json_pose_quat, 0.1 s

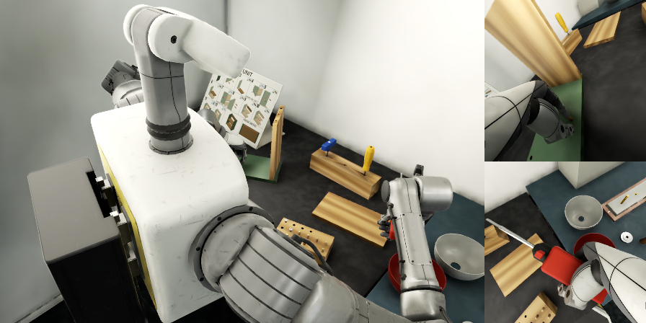R 620 -42 947, -26 67 -69, 60 -45 -66, 0, tips 17 39 130, 23 57 131, 5 48 130, -11 56 129. L 484 570 800, 0 0 -100, -96 28 0, 5, tips 16 -35 134, 17 -65 135, 7 -47 80, -11 -43 71. Base. Camera -93 -474 1736, 40 68 -61, 87 -50 0
{"right": {"position": [0.620, -0.042, 0.947], "rotation": [0.392, -0.852, -0.347, -0.006], "gripper": 0.000, "thumb": [0.017, 0.039, 0.130], "index": [0.023, 0.057, 0.131], "middle": [0.005, 0.048, 0.130], "ring": [-0.011, 0.056, 0.129]}, "left": {"position": [0.484, 0.570, 0.800], "rotation": [0.000, -0.599, 0.801, 0.000], "gripper": 0.005, "thumb": [0.016, -0.035, 0.134], "index": [0.017, -0.065, 0.135], "middle": [0.007, -0.047, 0.080], "ring": [-0.011, -0.043, 0.071]}, "base": [0.000, 0.000, 0.000]}

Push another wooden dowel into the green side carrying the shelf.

{"right": {"position": [0.620, -0.042, 0.948], "rotation": [0.391, -0.852, -0.348, -0.007], "thumb": [0.010, 0.060, 0.123], "index": [0.021, 0.044, 0.126], "middle": [0.006, 0.047, 0.129], "ring": [-0.011, 0.054, 0.129]}, "left": {"position": [0.482, 0.570, 0.786], "rotation": [-0.001, -0.599, 0.801, 0.001], "thumb": [0.015, -0.035, 0.134], "index": [0.016, -0.066, 0.136], "ring": [-0.011, -0.044, 0.071]}}
